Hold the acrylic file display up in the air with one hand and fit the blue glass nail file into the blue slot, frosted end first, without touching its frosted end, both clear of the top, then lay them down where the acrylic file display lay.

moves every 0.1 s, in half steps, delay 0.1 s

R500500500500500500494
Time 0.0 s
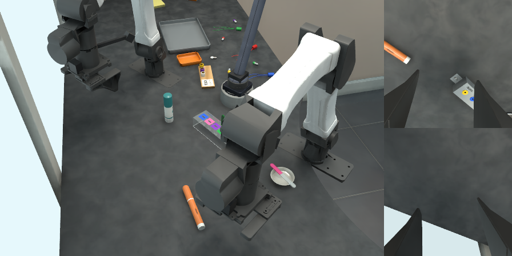C544 R437666464501600500576499435075 L524667359501600502576500436075

R521500501499496498500 L508502503498504501500
R553498504496490497489 L518504509495508504500
R589496515496484495500 L529504515491514509500
R618494528494478492491 L539502517487518510500
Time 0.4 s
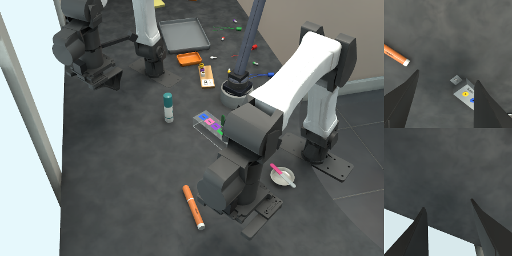C544 R441666464502600500579498438060 L526668360500600501575501434075

R629496543493474490500 L544500519486522513500
R633500556495472489489 L548500522486524513500
R632504568497470488500 L549500523487524515500
R630506573498468486491 L549502523487524515500
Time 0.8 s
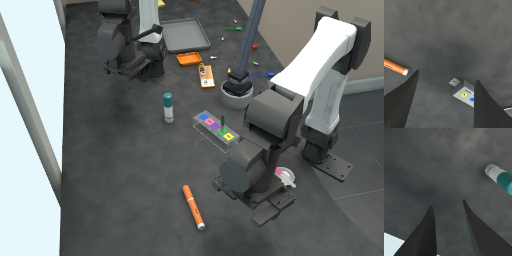C544 R462665471508600497587492451040 L533668363493600494566500425075

R629498558499466485500 L547502524490522516500
R632482535501462484496 L548502526490522516500
R628470499504464485500 L542500524491520513500
R624456463505468487500 L534500521493518512500
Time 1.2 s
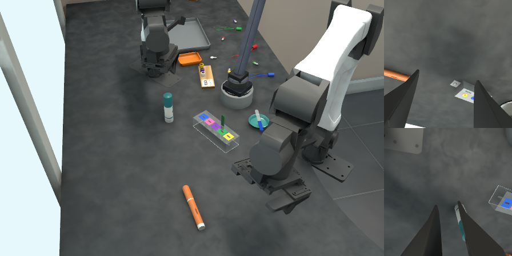C544 R484664479517599500594484471027 L540669367484598490555500417075

R621456433503472488500 L522500514494512510500
R620464421504476489500
R613480417506480493500
R614496413506482495500
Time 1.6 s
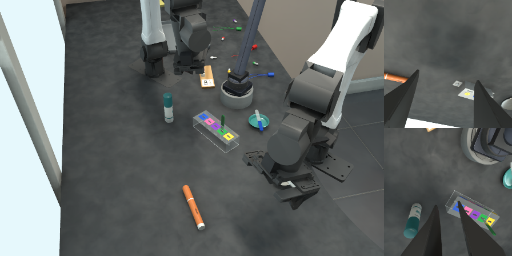C544 R504658468523597504596478486027 L544668369479597488550500413075

R617510415506484495500
R620522423506484495500
R620536432506484495500
R616550441506484495500
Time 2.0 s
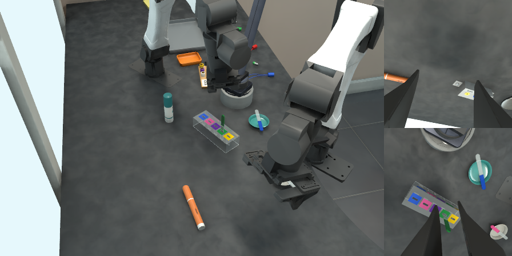C544 R523659453526596508597475495027 L544668369479597488550500413075

R610564452509486496500
R604576464510486498500
R582580477512488501500
R549578492511490504500
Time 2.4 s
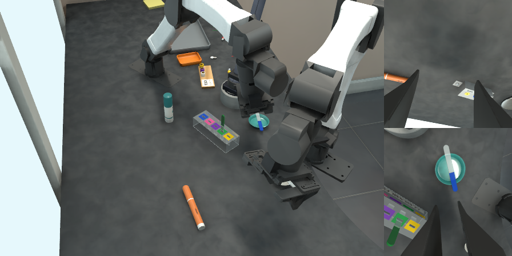C544 R541669444527595513596472502027 L544668369479597488550500413075

R522558500509494505500
R510534502
hold
hold
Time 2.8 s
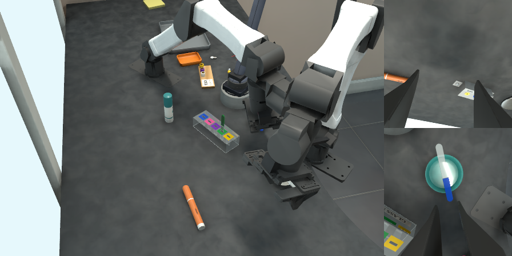C544 R544677444524595518597475504027 L544668369479597488550500413075

R509510500
R518526505505498496500
R526544508509500491500
R522560509
R513566509509500496500
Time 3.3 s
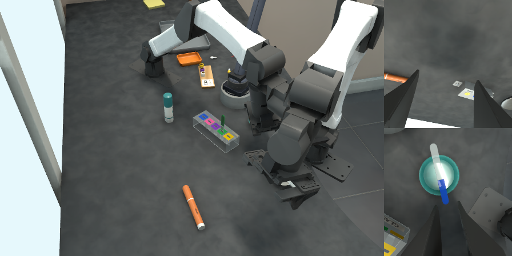C544 R547680444528594519596471503027 L544668369479597488550500413075

R507556506
R504540505
hold
hold
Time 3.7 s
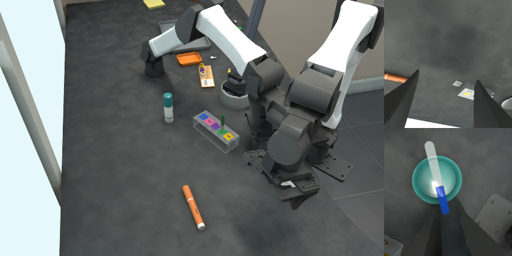C544 R548687444529593521595470503027 L544668369479597488550500413075

hold
R497516504513498498500
R495514498520496495500
R495512494525494492500
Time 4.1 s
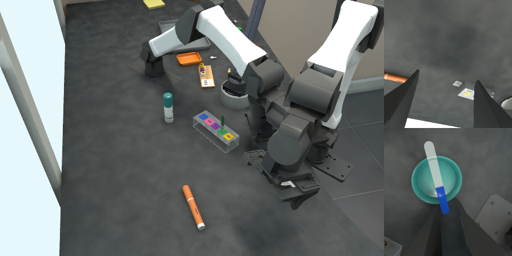C544 R548687444529593523595469502027 L544668369479597488550500413075

R494508487525496492473
R495506489519498493500
hold
hold
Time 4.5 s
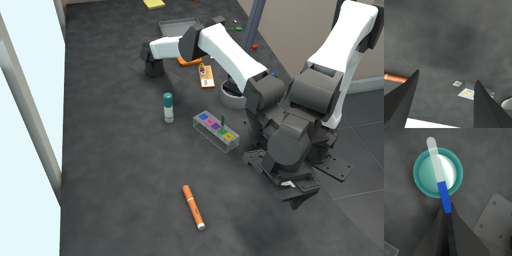C544 R547688443532588535594465501009 L544668369479597488550500413075

R497498499502500499500
R496470497496504497500
R496440495488510494500
R484418494476516496500
R470410492465520501500 L501500502499504503500
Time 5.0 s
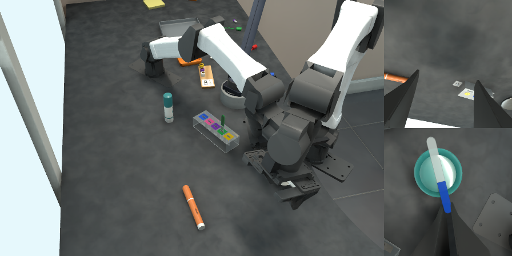C544 R547686443533588534594465499009 L544668369479597488550500413075

R458418491457522507500 L501500511499512503500
R451432490454522511500 L497500521498524505500
R445444491456522514500 L496500533497534508500
R442450490457522516500 L492500544495544509500
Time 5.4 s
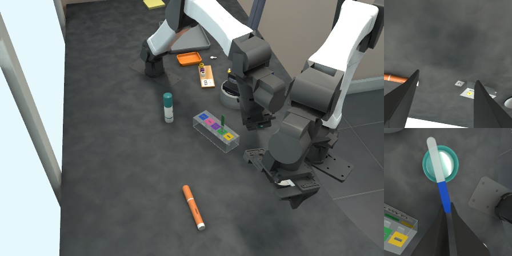C544 R542673441534594510594466497009 L544668370477597489545500411075

R442448490457522516500 L488500550498548510500
R442444490456520514500 L486500555498550510500
R445442491454518515500 L487502557500550509500
R444442494454516515500 L489502561500550509500
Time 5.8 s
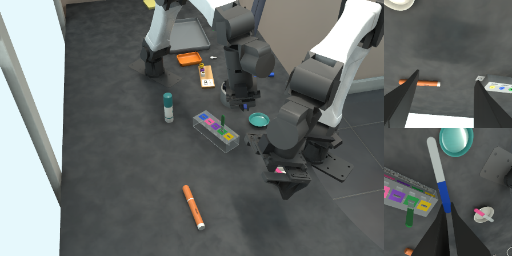C544 R532665439524596483596475492009 L542668377470595493521500402075

R443442496455516517500 L487502561502550508500
R438442496455516517500 L484502565502550508500
R436442495455514517500 L483502570502550508500
R430442493455514517500 L480504574502550510500
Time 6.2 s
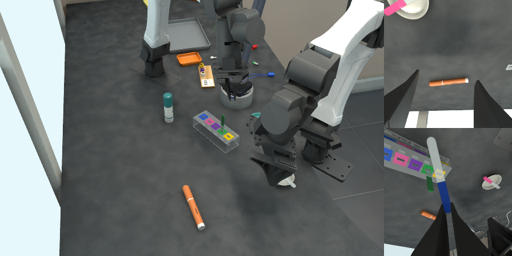C544 R522656438511590458598482489009 L539668386464593502492499400075

R427442495453512518500 L475504578504550509500
R422444495453512518500 L472506584506550508500
R417446497454510520500 L467506593505550506500
R412448497455508521500 L464508601505550506500
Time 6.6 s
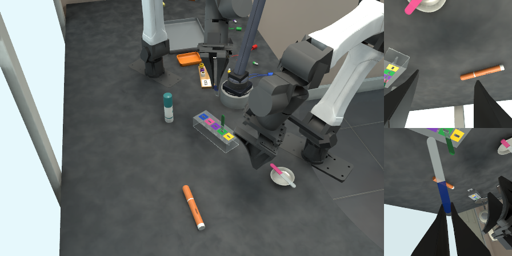C544 R509647437498576436598489485009 L535668398461591514464499407075

R410450496453508522500 L459506604506548508500
R407450496453506522500 L455508606506548508500
R400452494453508522500 L451512607506546508500
R400452494456508523500 L451522605507544506500
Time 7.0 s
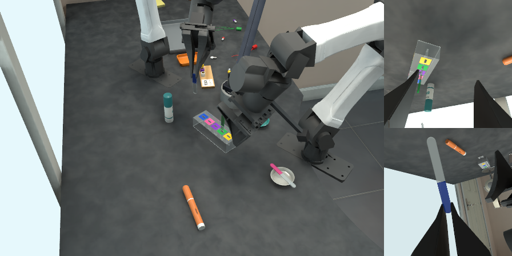C544 R495638436487556418598497482009 L528669414463589528439500421075

R414460497463506520500 L460536583506534504500
R433468499470504516500 L474546557
R455480499 L488538530502510499500
hold
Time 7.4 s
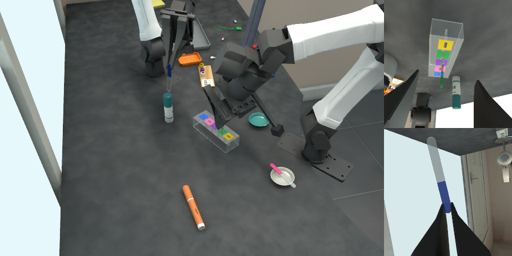C544 R481631436479535409598504480009 L521673429467587538424499435075

R487494500495502503500 L499512507
hold
L502508504
L503510501501500497500
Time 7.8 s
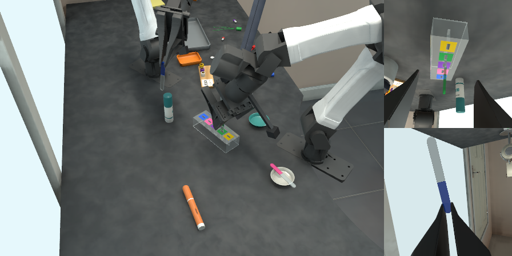C544 R478630436478531407598505479009 L521675430468587538422499437075

L509528496505496491500
L518550491508494485500
L516568497506494484500
L509576505503496488500
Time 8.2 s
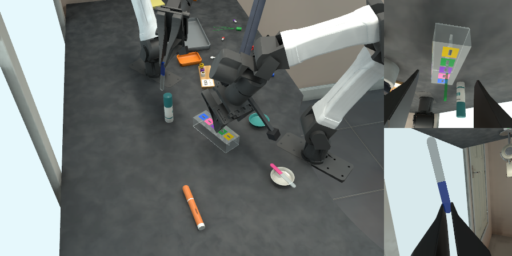C544 R478630436478531407598505479009 L522679430471587539423503436075

L499570512501498493500
L496560511
L498546510
L499532507
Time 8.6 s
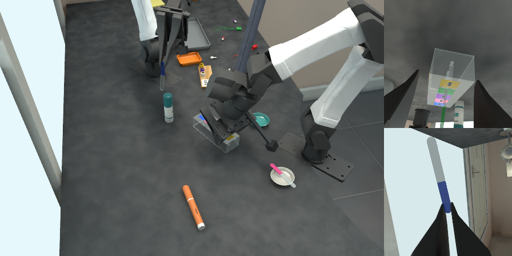C544 R478630436478531407598505479009 L522690430474588540425508434075

hold
L504512503
hold
hold
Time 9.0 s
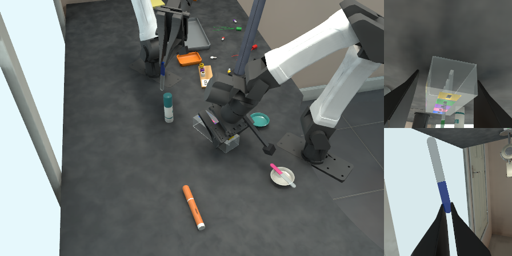C544 R478630436478531407598505479009 L521693431474588540425508435075

R496498500 L503506501499500498460
L503506501499500498460
L503506501499500498460
L504506503499500498460
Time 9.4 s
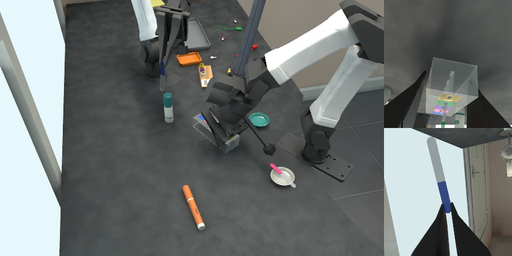C544 R478630436478531407598505479009 L522693431474588540425508435050

R497498499 L504502503499500498490
R504500494 L503480501499500498490
R513504485497502499500 L497454499499498498490
R522508476 L488422493502492499500
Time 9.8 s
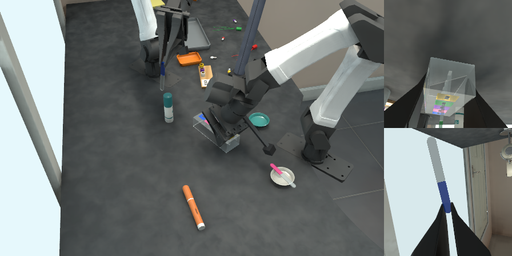C544 R479630436478531407598505479009 L522693431474588540425508435050

R534510468499502498500 L464396486506484508500
R539508466 L438392476509476518500
R539500466497502495500 L422402466512468521500
R535494470 L420414458512464521500
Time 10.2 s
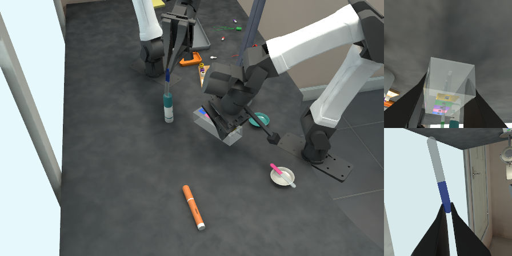C544 R483633432477532408597506478009 L521682429476589539430512429050

R530490475 L423424455514462520500
R524488480494502496500 L433436457515468517500
R516486483493502494500 L446448466513474514500
L459460480510484513500
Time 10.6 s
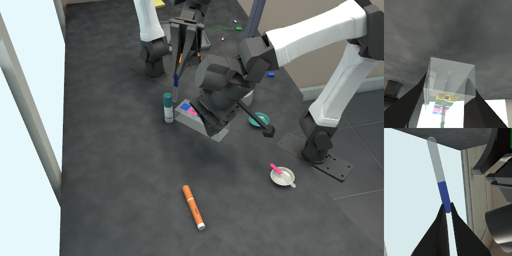C544 R487633428477532408597504478009 L511672421462585537446512417050

hold
L475474499
hold
R506492493
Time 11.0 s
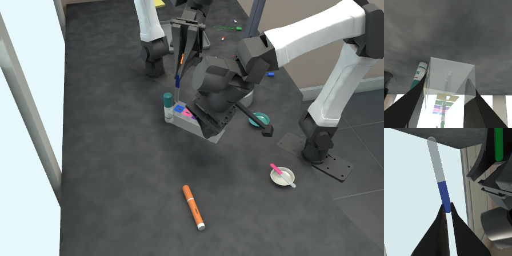C544 R488633427477531408597503477009 L509670419459584536452514413050

R501508488501502493500
R495526485506502490500
R494534487509500487500
R493530494510500489500
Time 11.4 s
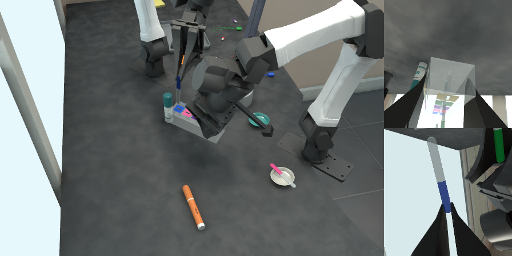C544 R488635426478533408597501477009 L509670418459584536452514413050

R501524502506500493500
R506518504
R505516502
hold
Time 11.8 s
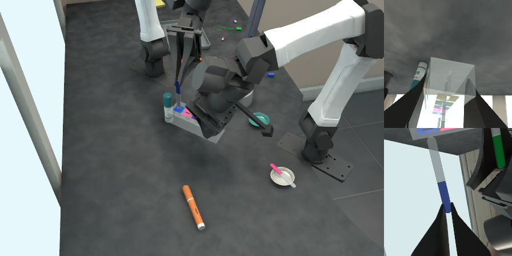C544 R488637425480535409597497477009 L509670418459584536452514413050

hold
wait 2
R503512505
R503516505
R503516505505498502500
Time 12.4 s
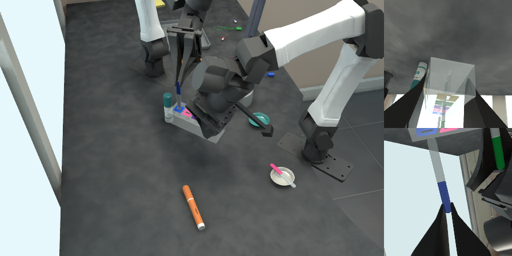C544 R488637425480536409597497477009 L509670418459584536452514413050

R500516504
R498518505504500500500
R498524505505502497500
R495528504508502494500
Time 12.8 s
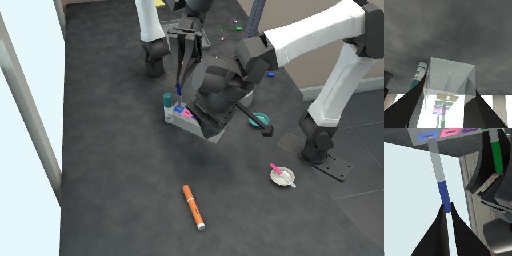C544 R488639426480537409597497477009 L509670418459584536452514413050

R495530503507502492500
R493530503507502492500
R495528504
hold
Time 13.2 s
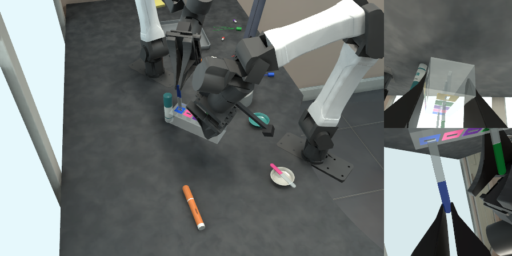C544 R488640426480538410597493476009 L510670418461585536453515413050

hold
R504516509498498505500
R509516514491496509500
R508518512488496508500
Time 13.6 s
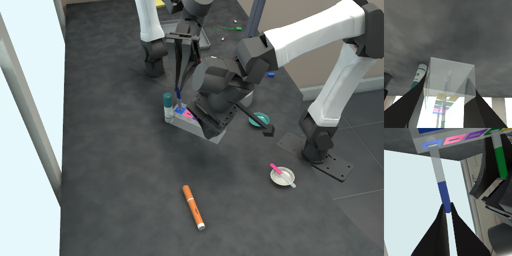C544 R488642426480539410597493476009 L510670418461585536453515413050

R506518508490498502500
R504520505
R504524503498500501500
R504520503
